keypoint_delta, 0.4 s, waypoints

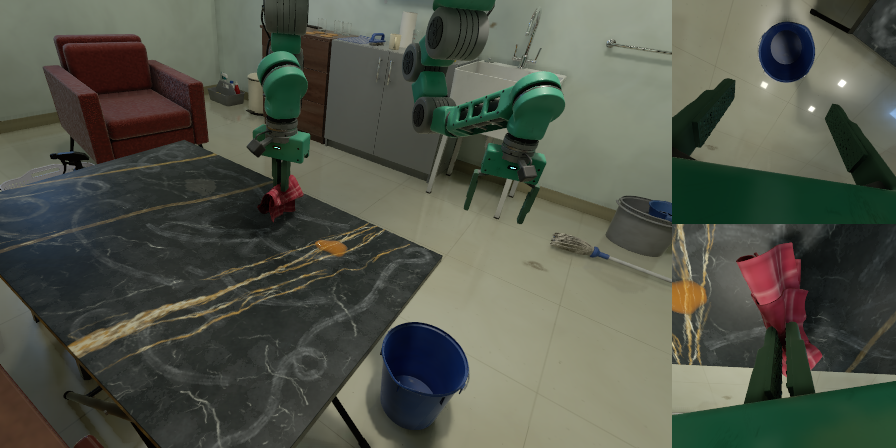R -87 411 740, 0 100 0, -96 0 29, 7. L 390 394 702, 0 100 0, -93 0 36, 104. Base. Camera 1244, 5 55 83, 100 -9 0

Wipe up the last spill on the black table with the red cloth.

R500500500497499500505500498 L500500499501500501501499501 B510533632
